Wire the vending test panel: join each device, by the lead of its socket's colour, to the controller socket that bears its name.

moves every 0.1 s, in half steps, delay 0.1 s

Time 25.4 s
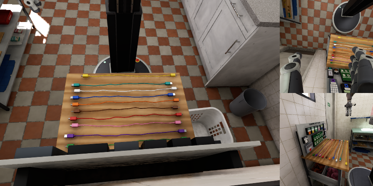C562 R412580366500600500599500514152t500408676i530590678m500590678r470590678e461479446

hold
R500494500
R500480500e500482500
R500464500e500464500
R500456500e500456500
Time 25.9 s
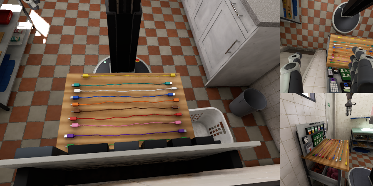C562 R412578366500600500599500514152t500408676i530590678m500590678r470590678e461477446

R500458500e500458500
R500466500e498462500
R500482500e498478500
hold
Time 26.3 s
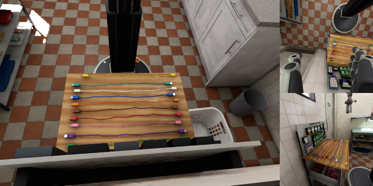C562 R412568366500600500599500514152t500408676i530590678m500590678r470590678e461468446

hold
hold
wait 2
R500500500i500504499r500504499
Ri500514494r500514494
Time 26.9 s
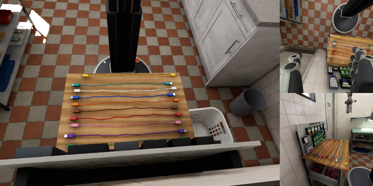C562 R412568366500600500599500514152t500408676i530590678m500590678r470590678e461467446

Ri500522488r500522488
Ri500521488r500521488
Ri500516489r500516489
Ri500513490r500513490
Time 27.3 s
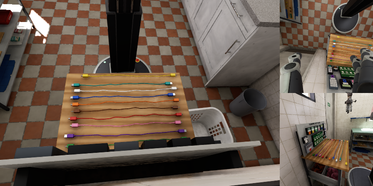C562 R412568366500600500599500514152t500407676i530610669m500590678r470610669e461467446

Ri500509492r500509492
Ri500511491r500511491
Rt500502500i500507494m500499500r500507494
R503504494498502500500t500510500m500490500
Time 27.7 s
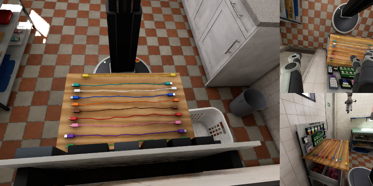C562 R412568366500600500599500514152t500407676i530623659m500590678r470623659e461467446

R506512487496506501500t500512500m500488500
R512522472492512501500t500511499m500489499
R521534457488518500500t500509499m500490499
R527544444486524498500t500508500m500489500
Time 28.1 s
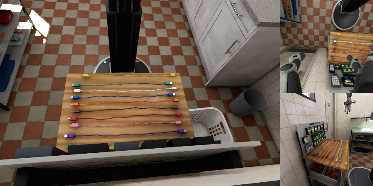C562 R414572361499600496600501507134t500420676i530625657m500577678r470625657e460467445

R530548438483528496500t500507500m500488500
R534548435481530496500t500507500m500488500
R534546437479532495500t500507500m500488500
R534544439481532492500t500507500m500488500
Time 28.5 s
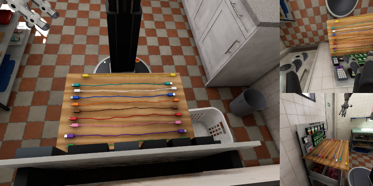C562 R420582349500599485599498488114t500427676i530625657m500565678r470625657e457470440

R535544443481530492500t500508500m500488500
R535540443481530490500t500509500m500488500
R536538449482530488500t500509500m500488500
R536536451482530488500t500509500m500488500
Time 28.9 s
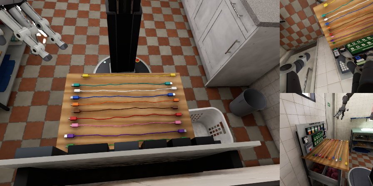C562 R429592334502595470592487463089t500436676i530625657m500549678r470625657e454473434

R536536451484530488500t500509500m500488500
R536534453484530486500t500510500m500488500
R535532457484530484500t500510500m500488500
R533532461484528484500t500511500m500488500
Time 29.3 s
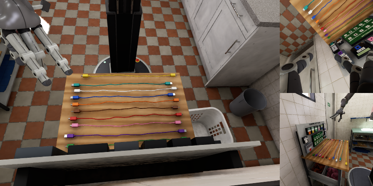C562 R437600323503591459579473445065t500446676i530625657m500535678r470625657e452476428

R534530465486528484500t500511500m500490500
R535530471486530484500t500512500m500495500
R536528479486528484500t500512500m500496500
R533526492487528481500t500513499m500498500
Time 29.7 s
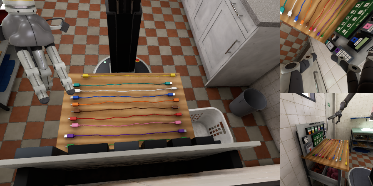C562 R445607315504586449560457433043t500458676i530625657m500525678r470625657e451479422

R532526500487528479500t500513499
R531526504487528479500t500503499m500496499
R533524506489526481500t500511496i500497502m500481493r500497502
R533524506489526479500t500504500i500499500m500501500r500499500
